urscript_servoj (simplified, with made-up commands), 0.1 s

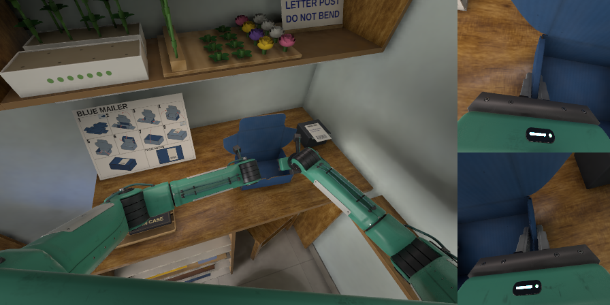R joints 31 30 -46 87 25 -59 26, 690 -204 40, 57 11 -81, 25 -97 5, 15. L joints 44 9 -74 79 10 -82 82, 632 -5 22, 53 15 -83, 25 -97 -1, 9. Torso joints 856. Base. Camera 131 4 744, 65 4 -76, 7 -100 0
right: servoj([0.5428, 0.5273, -0.8088, 1.5240, 0.4301, -1.0249, 0.4581])
right: rq_move(219)
left: servoj([0.7614, 0.1556, -1.2912, 1.3798, 0.1832, -1.4278, 1.4345])
left: rq_move(233)
set_torso([0.856])
set_base([0.000, 0.000, 0.0000])

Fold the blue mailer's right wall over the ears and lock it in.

right: servoj([0.5441, 0.5202, -0.8183, 1.5083, 0.3947, -1.0333, 0.4655])
right: rq_move(237)
left: servoj([0.7607, 0.1537, -1.3001, 1.3777, 0.1656, -1.4226, 1.4409])
left: rq_move(237)
